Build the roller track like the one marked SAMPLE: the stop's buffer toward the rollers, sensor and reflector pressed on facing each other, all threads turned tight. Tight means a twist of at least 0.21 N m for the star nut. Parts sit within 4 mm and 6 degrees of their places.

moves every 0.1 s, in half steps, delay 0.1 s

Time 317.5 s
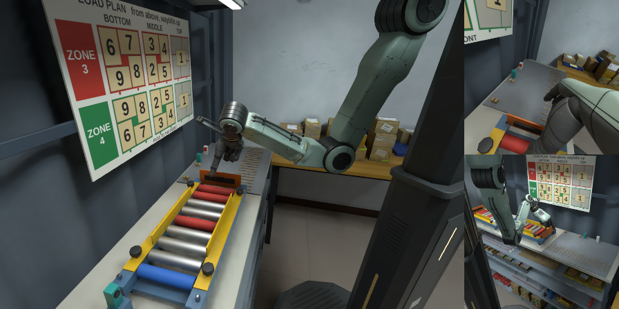C524 R489595437470595508535504593081t519488647i520624649m508552590r487548580e579571411

hold
R490498512501488498500t501508501i500496501
R475494527501474496500t501512501i500493501
R461482534502462494500t500513501i500491501
R449472538503454492500t500511500i500493499
R448474550505448492500t500510500
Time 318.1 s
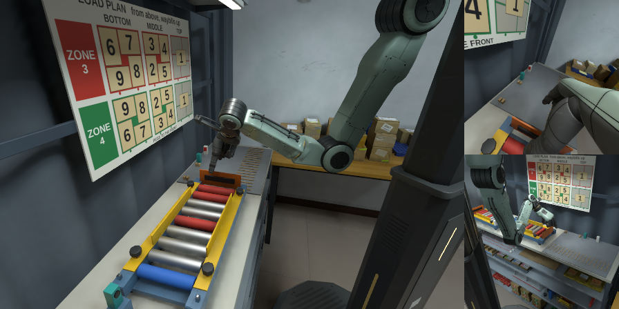C524 R485594441471596504523503597067t520497648i520614651m508552590r487548580e578571413

R456484564505444492500t500511500
R463496579504444493500t500511500i500497499
R468508589506444494500t500511500i500493500
R472518599507444493500t500511500i500490500
R474526602507446493500t500509500i500490500
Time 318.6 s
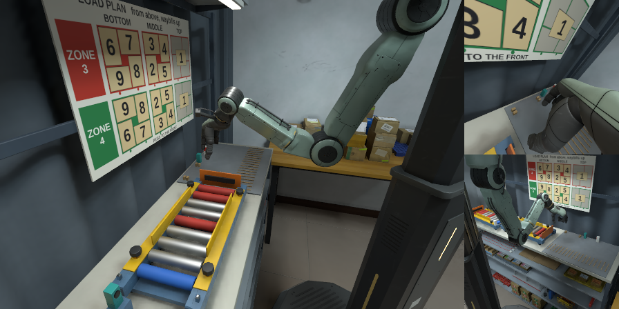C524 R473590460481598494467499594044t520516648i520605650m508552590r487548580e575570421

R474532602506446494500t500501500i500490500
R474534602508446495500t500501500i500490500
R475538601508448495500t500501500i500495500
R474542598509450494500i500495500
R473542590509454494500t500499500i500498500
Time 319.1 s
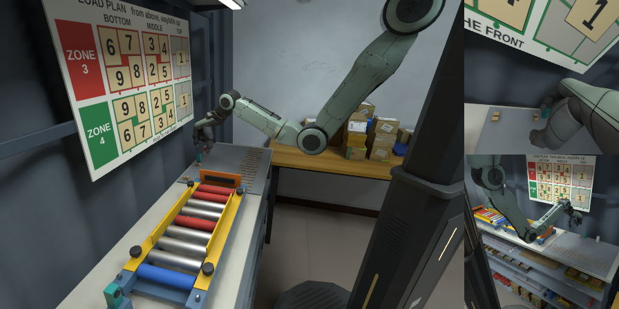C524 R466599488493600493424499565029t520523649i520590650m508552590r487548580e569566436

R471538577508458495500t501512498i501486498m500500498r500500498
R473534564508464498500t500501500i500498500m500500499r500500501
R477530547507472497500t500507499i500493499r500500499
R483522530504480498500t499496501i499505501m500500501r500500501
hold
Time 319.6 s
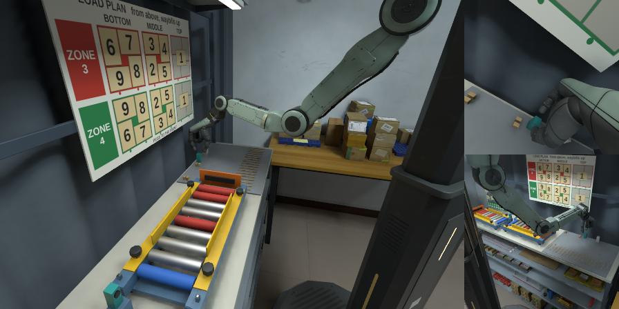C524 R459609508500600499406500533020t520528648i520583650m508552589r487548579e559555452

R499502502502498501500
hold
hold
hold
R500512500500502500500t500502500i500498500
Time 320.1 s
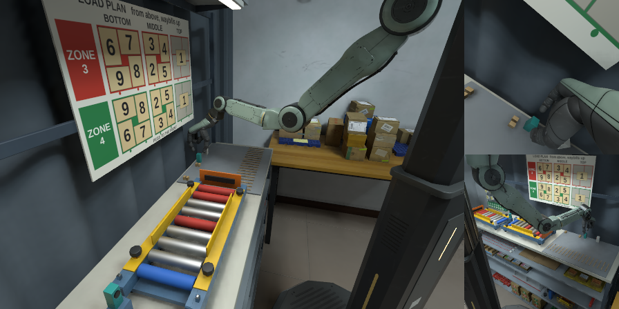C524 R459610510500600500404500529024t519526649i520586650m508552590r487548580e557553454

R500522500500504500500t500506500i500494500
R500530500500504500500
R500530500t500505500i501494500
R500524500500502500500t500504500i501494500
R500516500t500504500i501494500
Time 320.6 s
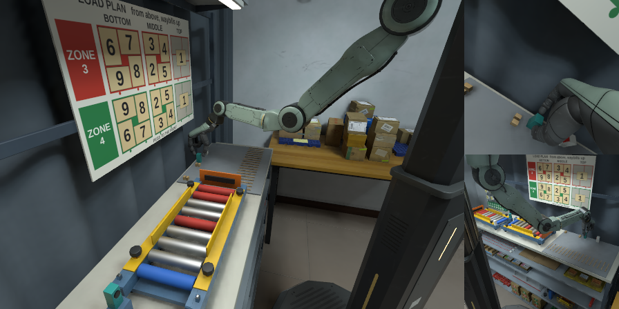C524 R459616510500600500405500531015t519532649i520580650m508552590r487548580e557553453

Rt500504500i500494500
Rt500504500i500494500
R500500500t500504500i501494500
Rt500502499i500497499
Rt500507498i501493497m500500498r500500498
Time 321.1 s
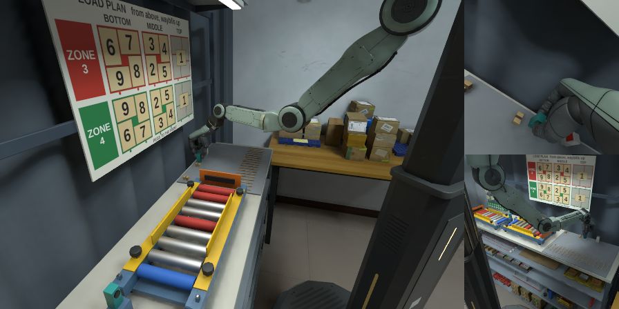C524 R458618510500600500405500532007t519536649i521572651m508552590r487548580e557553453

Rt501512497i502489496m500499496r500500496
Rt501513496i502488496
Ri502488496m500500496r500500496
Rm500500496r500500497
Rt502512497m500500496r500500497
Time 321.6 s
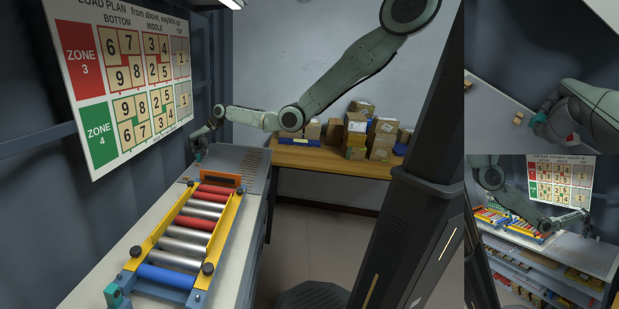C524 R458618510500600500405500532005t519537648i521571650m508552586r487548576e557553453

Rm500500496r500501497
hold
R503496499m500500496r500501497
R516484494502496501500
R534470489502492504500m500501497r500501497
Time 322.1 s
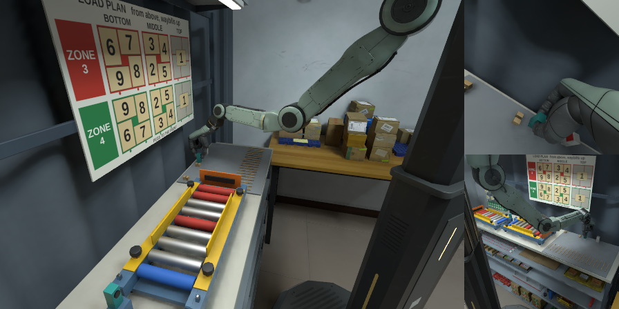C524 R458618510500600500405500532005t519537648i521571650m508552580r487549571e557553453

R550460475501488506500
R558456462499484504500
R560456448501478503500m500501499r500501499
R557450430499472502500
R551448411499470502500
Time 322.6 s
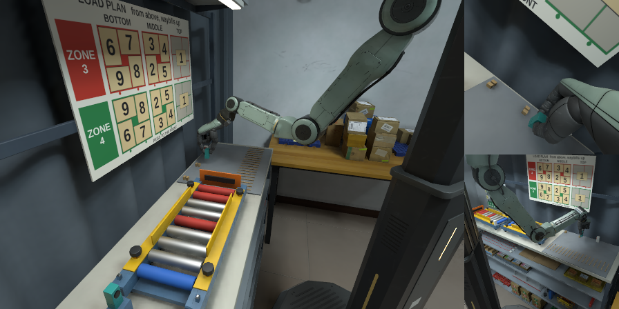C524 R471607501496600502402495519006t519537648i521571650m508553576r487551568e571563446

R541448400497468501500
R532452392497466498500
R521456390497468498500
R512460386497468498500
R506464385497468498500
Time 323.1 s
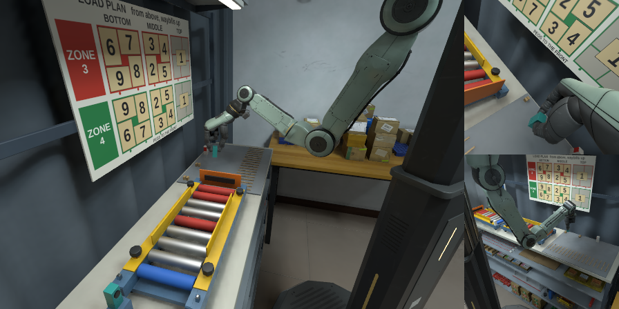C524 R481594474494600500401494490006t519537648i521571650m508554576r487551567e580569435

R504468383498468496500
R501472381498468496500
R495474380497470498500
R493476379497470498500
R492480380498470496500
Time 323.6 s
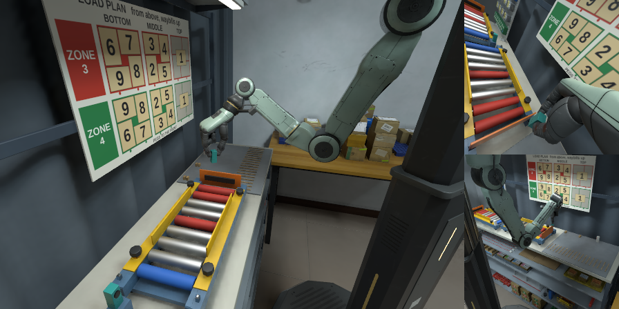C524 R482585442496600498408496462006t519537648i521571650m508554576r487551567e579570428

R490484379499470497500
R489488378499472497500
R489490378499472497500
R489494378499472497500
R490498376499472497500
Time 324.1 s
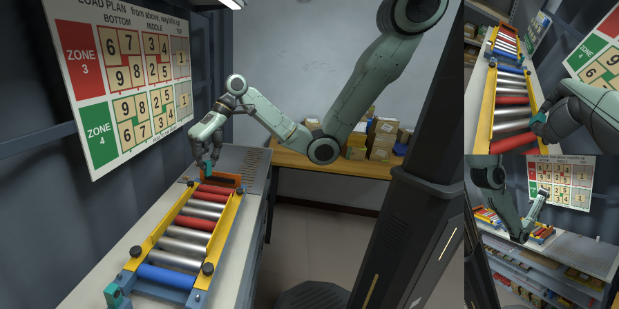C524 R479581412499600499419499441006t519537648i521571650m508554576r487551567e572569421

R491500378498472499500
R491504378498472499500
R493510379500472500500
R494512377500474500500t503513497
R498518379500474500500
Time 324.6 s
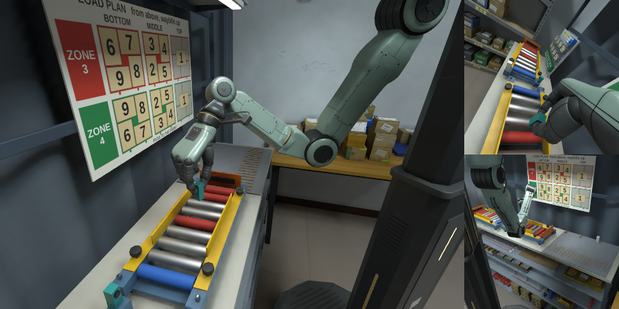C524 R476582379502600500438501422006t519537648i521571650m508554576r487551567e564566410

R502522380500474500500
R505528382499476502500
R510534382497476501500
R516540391497476501500
R521544402498478503500
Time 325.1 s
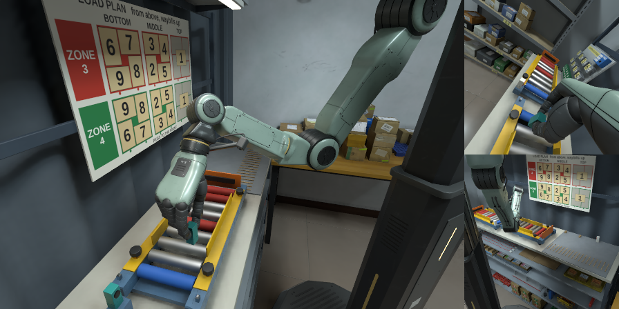C524 R477589343502600502461502408006t520538649i521571650m508554576r487551567e559561398

R525544418498482503500
R523536443496488502500
R517524466496494502500
R509512487
hold
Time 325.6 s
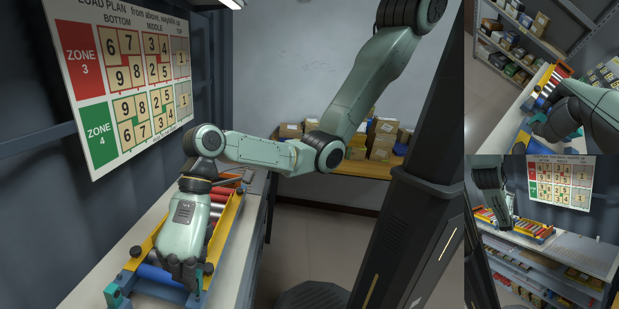C524 R482599324500600501474501403006t520538649i521571650m508554576r487551567e560560391

hold
hold
hold
R498502499500502500500
R497508498500504500500
R499512497500504500500
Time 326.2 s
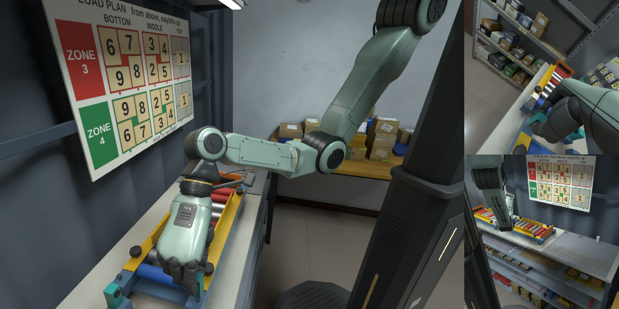C524 R482599324500600500474500403006t520538649i521571650m508554576r487551567e560561391

R501516498
R500516500
R499514502
R499510502
R500508500
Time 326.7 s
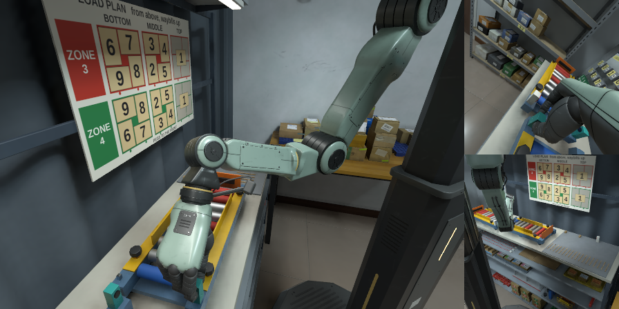C524 R482604323500600500472500404006t520538649i521571650m508554576r487551567e561561391

hold
hold
hold
Rt501506498i501494498
R500500500503500499500t500499500i500499500
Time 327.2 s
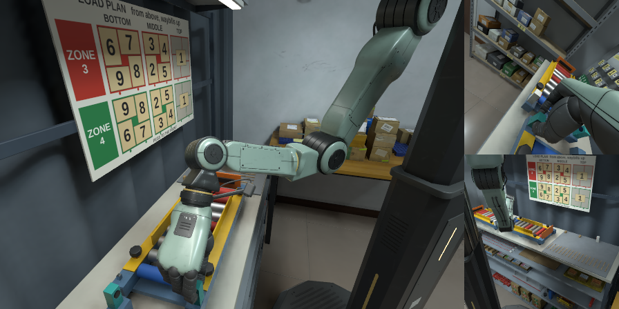C524 R482605323500600500472500404006t521537649i521571650m508554576r487551567e561561391

R500500500500500500500i500501500
hold
Rt500499500i500501500
Ri500501500
Rt500495500i499505500m500500501r500500501
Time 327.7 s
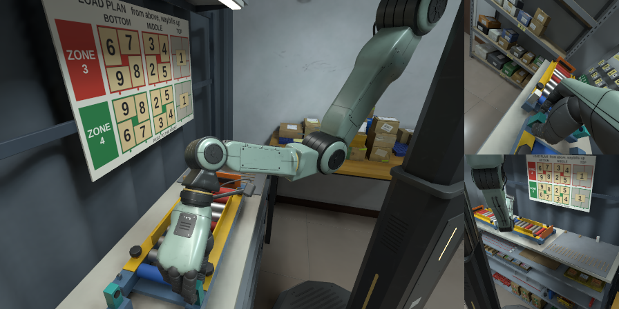C524 R482605323500600500472500404009t520535649i521573650m508554576r487551567e561561391

R502498501t500494500i499508500m500500502r500498506
R502488501m500499508r500497508
R500476500t499499500m500499505r500497508
R500462500m499499508r500499506
R501456503m499500506r500500504
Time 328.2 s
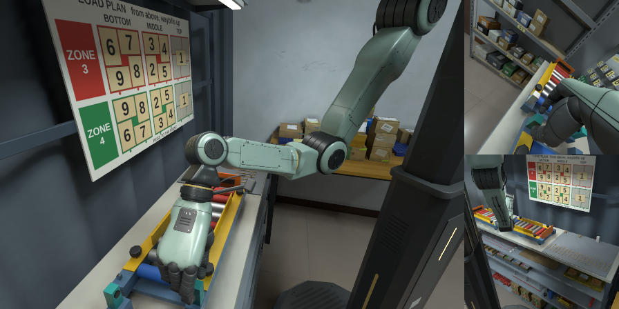C524 R482601323500600500472500404018t520530649i520581650m508553582r487548576e561561391

R502470511500498500500m500500506
R506490520
R509502530500496500500m500500502r500500501
R509504530
R505504518498498499500
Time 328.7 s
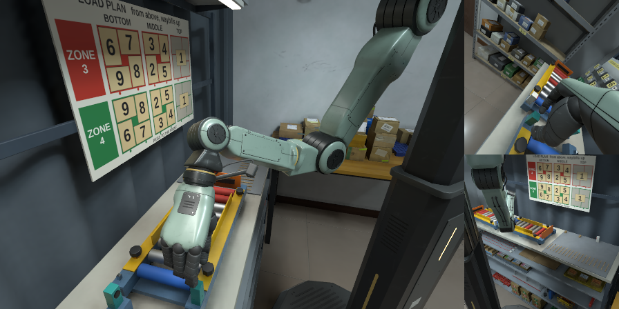C524 R483596328500600500474500404018t520530649i520582650m508552589r487548579e561562393

R501502506
R500500500
hold
hold
hold
R502508501
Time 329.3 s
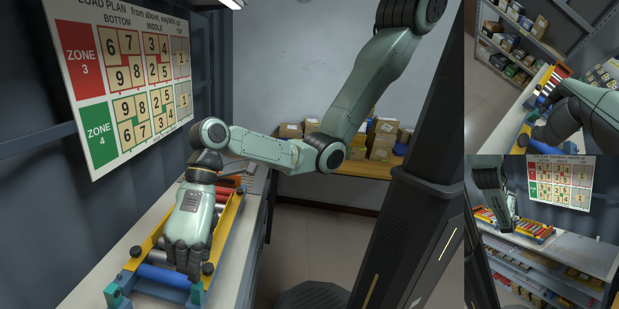C524 R484597330500600499475499403018t520530649i520582650m508552589r487548580e562562394

R502516501502500501500
R500516500
R500516500
R502522501i499501500
R501526503
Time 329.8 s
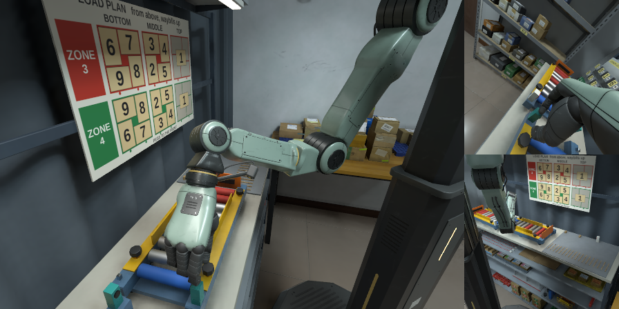C524 R484598330499600499475499403017t520530649i521580650m508552589r487548580e563563394

R501532503i499503501
R501534503504500498500
R501534506i499505501
Ri499506502
R501534506i498507502
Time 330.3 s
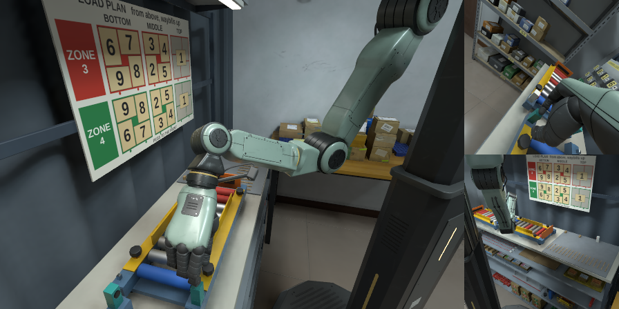C524 R484599329498600497475497403016t520530649i521578649m508552589r487548580e563563395

hold
R501530506t500498500i498510502
R501512506t500495500i498514502
R501490510i497515502
R497468534506504499500i498514501
R495452566502508501500i500502500
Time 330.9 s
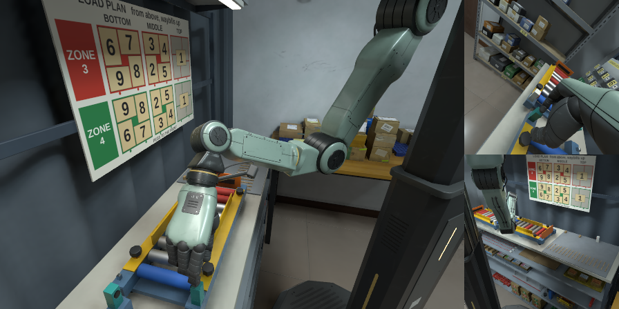C524 R484598331499600499475499403026t519526649i519590651m508552590r487548580e563563395

R499460597499510502500i501495499
R500478617497512501500i501493499
R499492623496514502500
R497498622498516503500
R500500621498516503500
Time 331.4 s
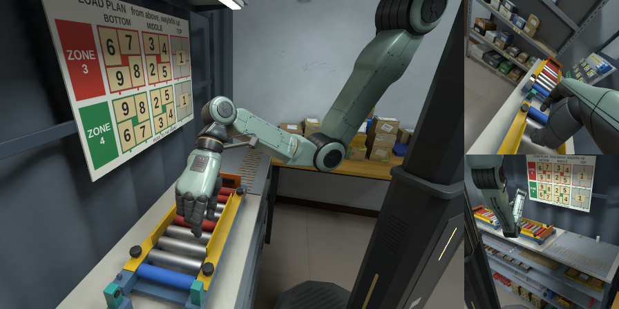C524 R483590357497600497465496406026t519525649i520588650m508552589r487548580e568567406

R501500623498516503500i500499500
R503500624499518504500
R501502623499520504500
R501504623499520504500
R500504621498520506500
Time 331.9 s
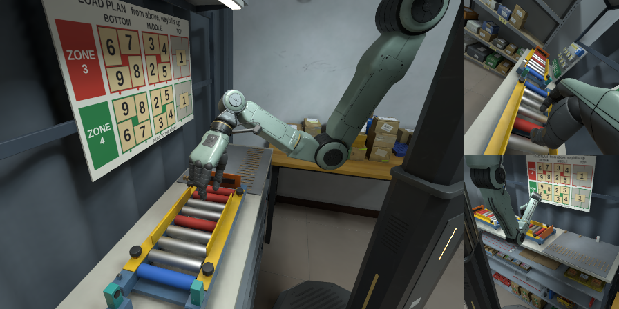C524 R484590390492600495450491414026t519525649i520587650m508552589r487548580e577571417

R501506623498522506500
R502504621499522504500
R501506623501522506500
R500506621501524506500
R500506621501524506500
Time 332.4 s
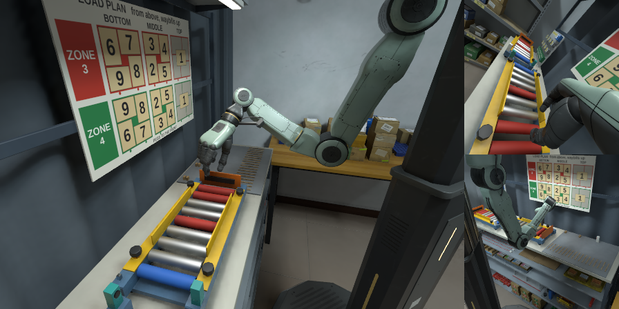C524 R484591423485599495435486426026t519525649i520587650m508552589r487548580e583572424

R500508621501524506500
R498508620504526505500
R497508622504528505500
R494508620504528505500
R494510620504528505500
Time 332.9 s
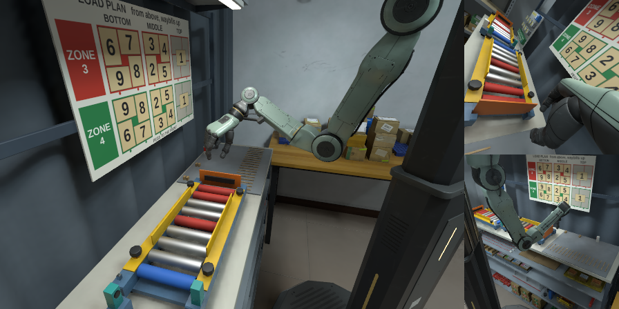C524 R484592456480598499420483443026t519525649i520587650m508552589r487548580e583571432

R492512619505530503500
R487514618506532502500
R483514618506532502500
R480516618507532500500
R477520616508534498500
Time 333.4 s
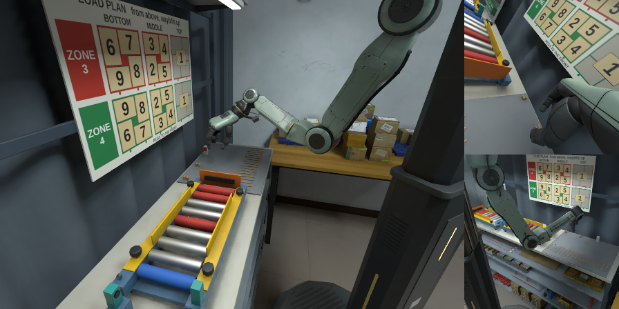C524 R482596489478597508407482467026t519525649i520587650m508552589r487548580e580568442

R471522615508536495500
R463524612507536493500
R456528605507534490500
R454528585508530488500
R455526569505526489500
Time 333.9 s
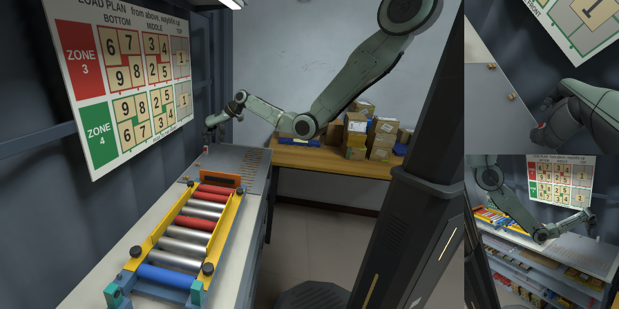C524 R474603521489598518401489497026t519525649i520587650m508552589r487548580e570559455

R458526554504522491500
R462526540504518491500
R470520524503512492500
R483508511502506497500
hold
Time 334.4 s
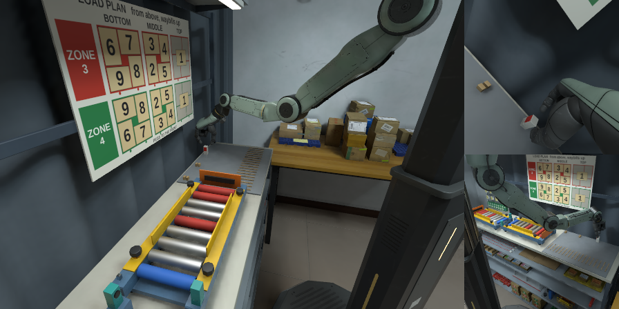C524 R465610534502598520401499515026t519525649i520587650m508552589r487548580e556546464

hold
R501500498500500500500
hold
hold
R500512500t500501500i500499500
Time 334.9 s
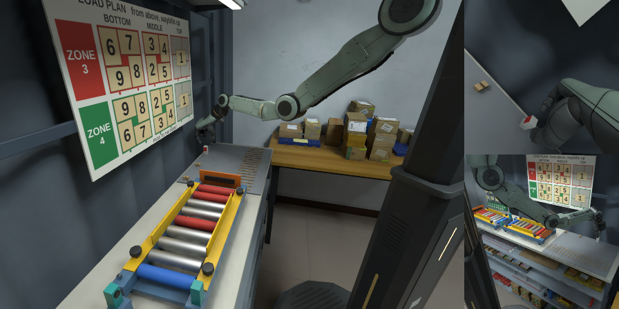C524 R464610535503598520401500517026t519525649i520587650m508552589r487548580e556546464

R503522499t500504500i500496500
R503528499500502500500t500505500i500495500
R500530500t500505500i500495500
R498524499t500504500i500495500
R500516500t500504500i501495500
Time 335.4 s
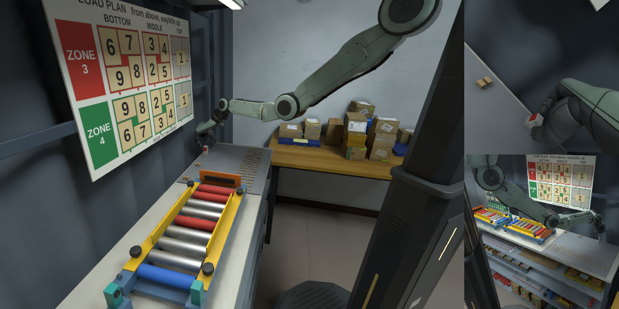C524 R465615535504598520402500518020t520529649i520584650m508552589r487548580e555545465

Rt500504500i501495500
R500500500t500504500i501495500
Rt500504500i500495500
Rt500504500i500495500
Rt499505500i500495500
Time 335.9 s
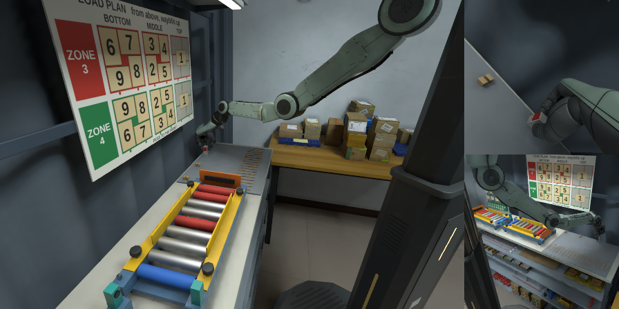C524 R465618535504598520402500518010t520535649i521576650m508552589r487548580e555545465

Rt500501500i500499500
Rt501505498i501495498m500500499r500500499
Rt502510497i502490497m500500496r500500496
Rt501513496i502488496
Rm500500496r500500496
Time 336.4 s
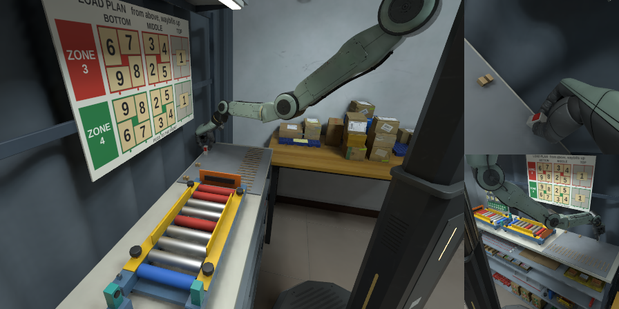C524 R465618535504598520402500518005t520538648i521573650m508553588r487548578e555545465

Ri502488496m500500496r500500497
Rm500500496r500500497
R501498498m500500496r500501497
R509484487501496503500
R517470470503492507500t502512497m500500496r500501497
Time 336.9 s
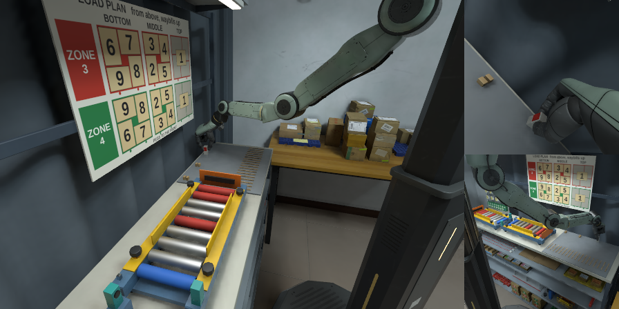C524 R465618534504598520402500518005t519538648i522572650m508553581r487549573e555545465

R522468452502488508500
R520468439502486508500m500501497r500501497
R520470432502484508500
R517470415500482507500
R511466395501478506500m500501499r500502499
